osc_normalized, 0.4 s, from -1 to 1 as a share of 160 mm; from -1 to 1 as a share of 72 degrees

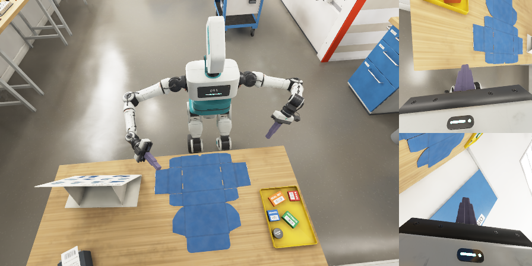R 607 -339 1034, 78 62 8, -48 51 72, 0. L 422 307 949, 32 -44 -84, 12 -86 50, 0. Base. Camera 1017 -133 1960, -54 2 -84, 7 100 -2

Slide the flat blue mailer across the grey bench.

[0.624, 0.198, -0.299, 0.445, 0.388, -0.241, 1.00, 0.351, -0.381, 0.019, -0.099, -0.131, -0.208, 0.99, 0.000, 0.000, 0.000]
